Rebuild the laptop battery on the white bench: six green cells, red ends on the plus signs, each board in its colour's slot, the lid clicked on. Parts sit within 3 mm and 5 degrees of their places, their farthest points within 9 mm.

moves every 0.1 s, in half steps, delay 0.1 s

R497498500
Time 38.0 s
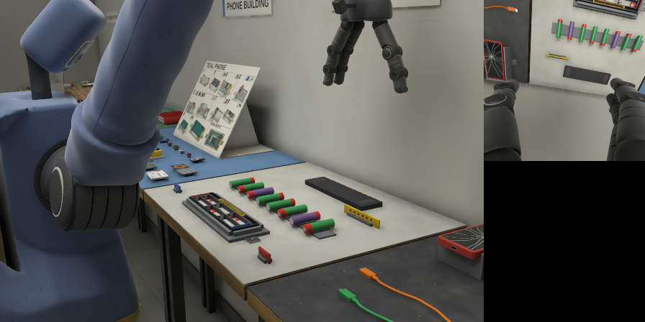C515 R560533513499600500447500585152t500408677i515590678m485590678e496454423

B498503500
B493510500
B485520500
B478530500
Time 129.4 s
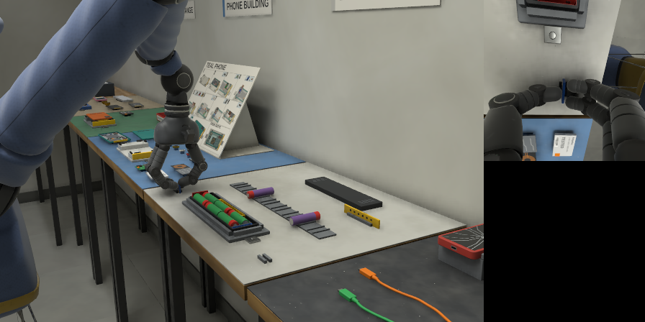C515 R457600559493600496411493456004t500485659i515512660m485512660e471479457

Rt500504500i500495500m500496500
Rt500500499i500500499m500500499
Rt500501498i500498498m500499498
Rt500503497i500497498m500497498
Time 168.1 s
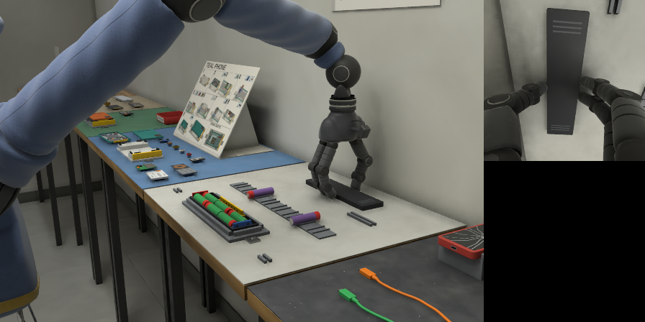C515 R555598544499600499410499457055t500459677i515536678m485536678e479486466

R496470501t500506499m500497499
R496448501
R492436499
R480442491e485484491
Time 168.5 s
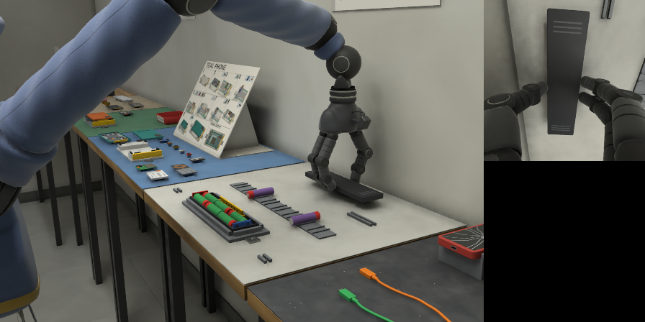C515 R554591544499600499410498457054t500460677i515536678m485536678e477483467

R463454483
R445474473
R426488465
R413496462
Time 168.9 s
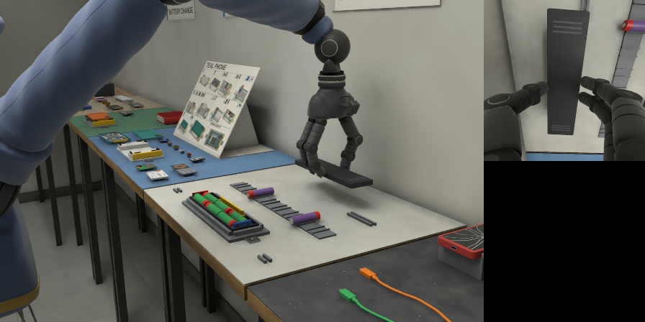C515 R546584539499600499410499457054t500460677i515536678m485536678e472479461

R411498459500498500500
R411498459e474512420
R409496458e473512425
R409496458e455490438
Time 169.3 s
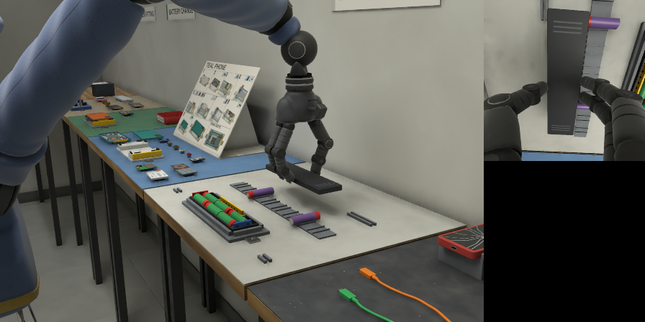C515 R527584531500600499410500457054t500460677i515536678m485536678e465479444

R408496459e449486443
R408496459
R409498458
R409498458500498503500
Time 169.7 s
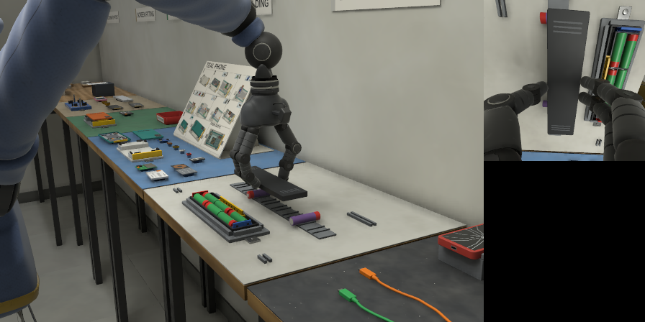C515 R508584522500600499410500456054t500460677i515536678m485536678e455478430

R411498459
R419504463e457502450
R428512468e445480467
R447518479e452474485
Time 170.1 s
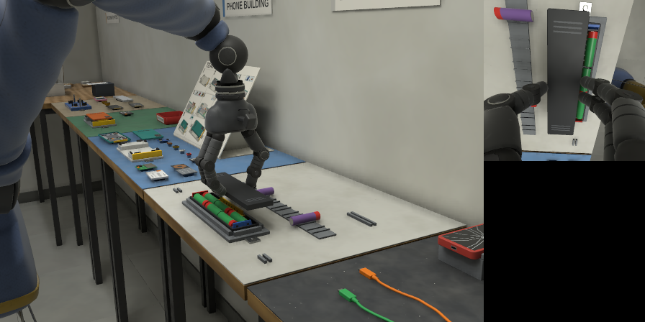C515 R491585514500600500410499456054t500460677i515537678m485536678e446481416

R469520487e477492490
R487514493
R496504498
hold
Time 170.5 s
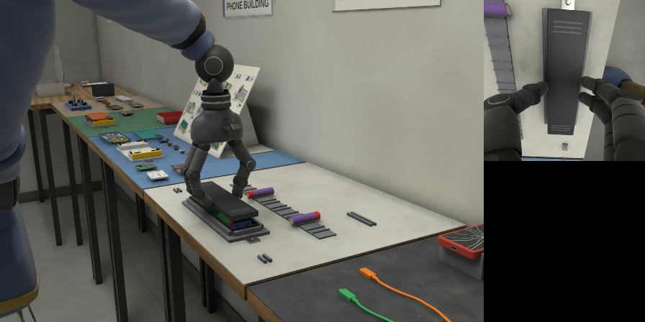C515 R485589511499600499410499456054t500460677i515537678m485536678e439477414

hold
R497500503
R498504501502500499500
R498510501
R498512501
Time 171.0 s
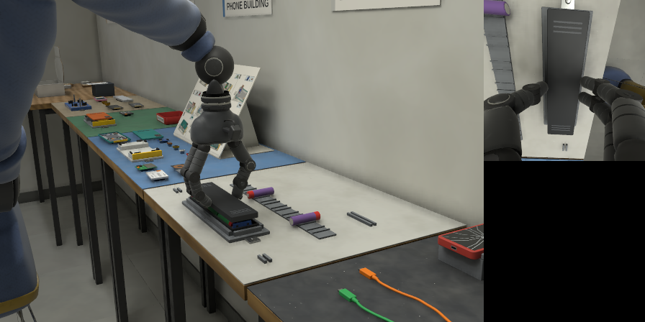C515 R485590511499600500410499456054t500460677i515537678m485536678e440478414

R497510503
R498506501
R497502500
hold
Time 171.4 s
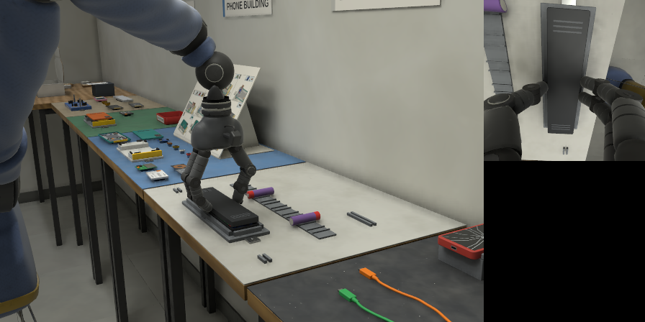C515 R485592511499600500410499456054t500460677i515537678m485536678e441479414

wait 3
Rt500503500m500497500
Rt500501500i500499500m500499500
Rt500499500i500501500m500501500
Rt500498500i500502500m500502500
Rt500497500i500504500m500504500
Rt500497500
Rt500499500i500503500m500503500
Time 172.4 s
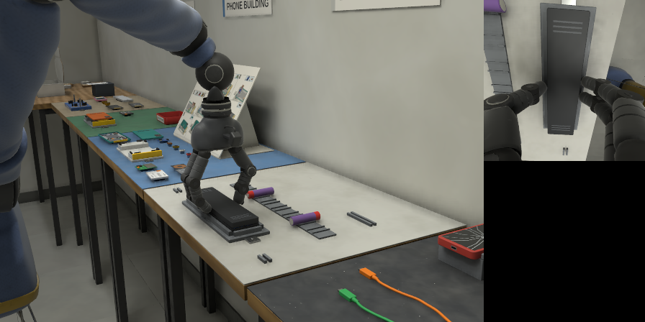C515 R485593511499600500410499456060t500457677i515539678m485539678e441479413

Ri500502500m500502500
hold
R498486501
R503476503i500501500m500501500
R516476510
R529484517
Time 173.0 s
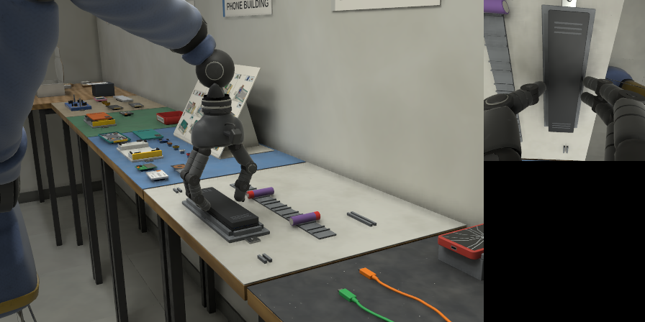C515 R486590511499600500410499456063t500456677i515541678m485541678e440478414

R538492521499500498500
R538498521
R525502516
R512508508502500499500
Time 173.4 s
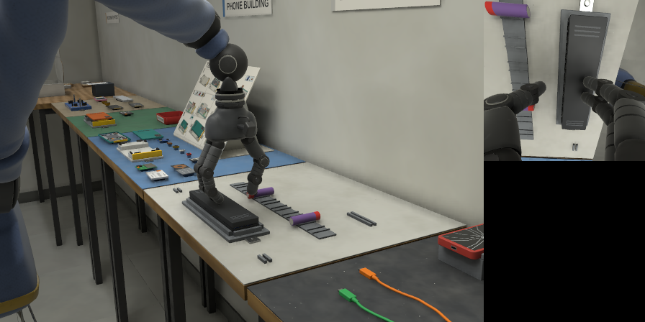C515 R493589515499600499410499456063t500456677i515542678m485542678e443475421

R501512502
R498518501
R498522501
R498524501
